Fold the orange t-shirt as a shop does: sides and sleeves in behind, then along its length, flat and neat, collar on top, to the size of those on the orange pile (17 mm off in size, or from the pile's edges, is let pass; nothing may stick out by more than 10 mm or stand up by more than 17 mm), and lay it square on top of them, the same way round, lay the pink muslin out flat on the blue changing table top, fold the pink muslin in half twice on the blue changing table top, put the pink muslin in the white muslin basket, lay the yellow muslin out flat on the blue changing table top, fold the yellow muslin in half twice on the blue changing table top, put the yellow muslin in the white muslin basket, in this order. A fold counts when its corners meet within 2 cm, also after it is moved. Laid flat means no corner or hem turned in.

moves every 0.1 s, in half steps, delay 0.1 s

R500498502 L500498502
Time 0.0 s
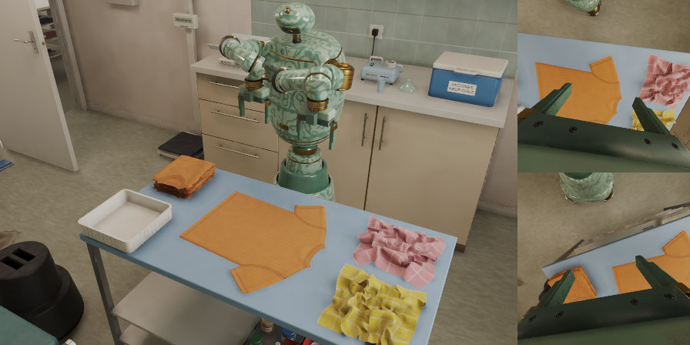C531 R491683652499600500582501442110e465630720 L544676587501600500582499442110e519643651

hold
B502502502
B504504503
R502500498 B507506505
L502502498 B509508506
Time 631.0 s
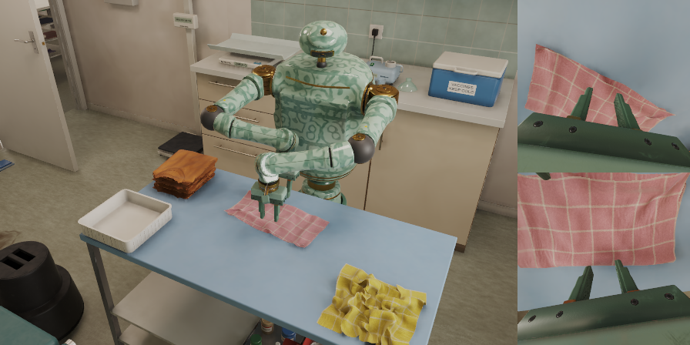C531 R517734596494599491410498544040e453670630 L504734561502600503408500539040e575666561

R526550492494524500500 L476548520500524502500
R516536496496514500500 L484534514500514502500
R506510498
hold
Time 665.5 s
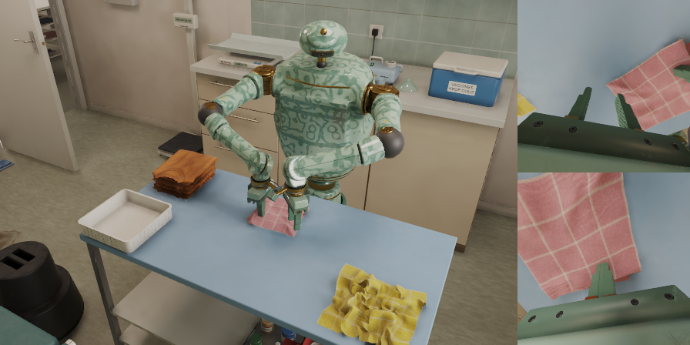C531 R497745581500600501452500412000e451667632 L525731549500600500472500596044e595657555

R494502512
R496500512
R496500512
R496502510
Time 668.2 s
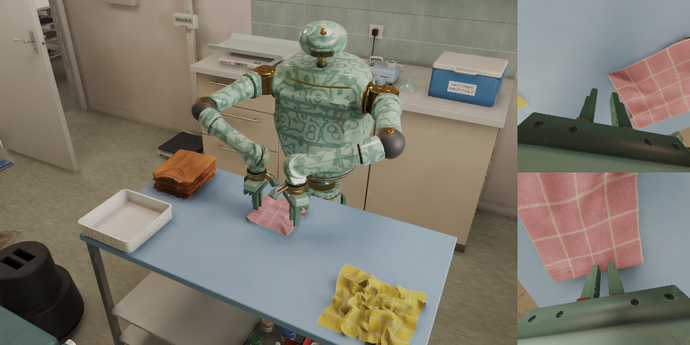C531 R494741589500600500452500412014e445665637 L526732554500600499467501595024e596658555

R502472514 L506512554500486500500
R504476526500500500506 L504514554500486500493
R506478538 L504514558500486500500
R508482546500500500507 L504516556502486500493e490508502
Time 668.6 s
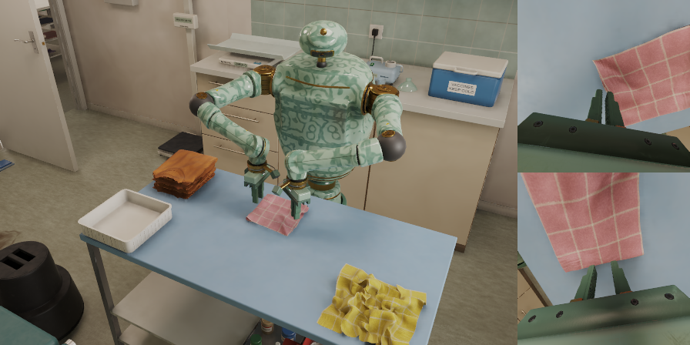C531 R495735592500600500452500412027e443661639 L527735565500600499457501591008e596660555

R510486556 L502518548502486500500e488510502
R512488564502500500506 L500522538500486500500e490516502
R512492570 L502532526500490500500e490526504
R512494572 L502540516
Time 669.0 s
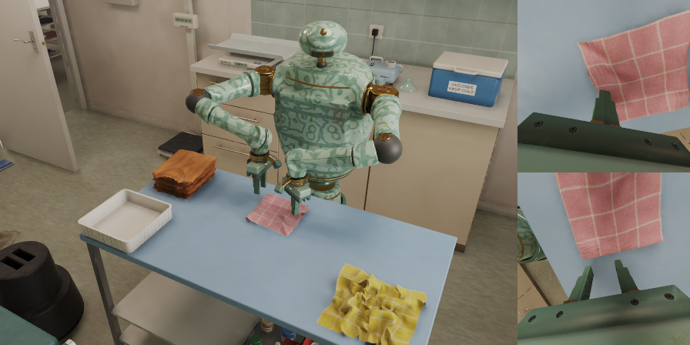C531 R497732607500600500452500412040e438659645 L528741575500600500448500585000e594664555

R508496548500500500500 L500528506
L500510502
hold
hold
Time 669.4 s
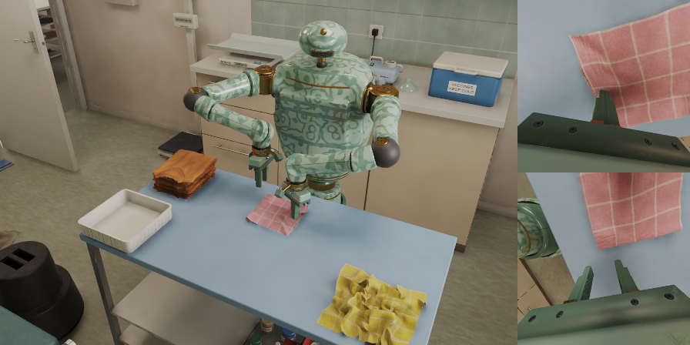C531 R498731613500600500452500412040e436659647 L528744576499600500448500585000e594667556

hold
L500500502
hold
L500502500
L500502500
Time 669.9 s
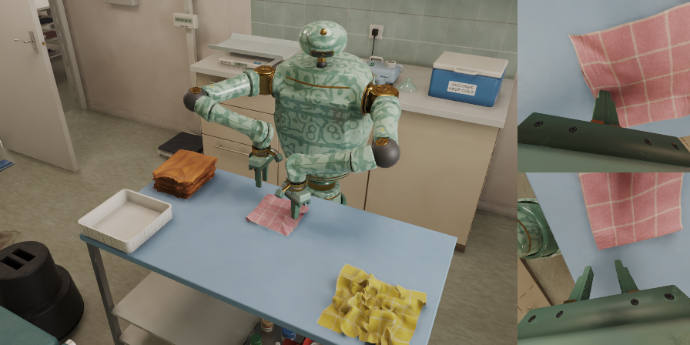C531 R498731613500600500452500412040e436659647 L528745576499600500448500585000e594667556

L502504502
hold
L500502500
L500502500
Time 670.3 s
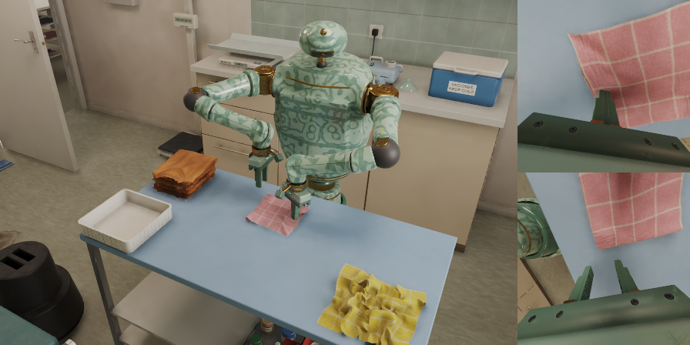C531 R498731613500600500452500412040e436659647 L528745576499600500448500585000e594667556

hold
L500502500
L500502500
hold
hold
L500502500
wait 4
L502502504
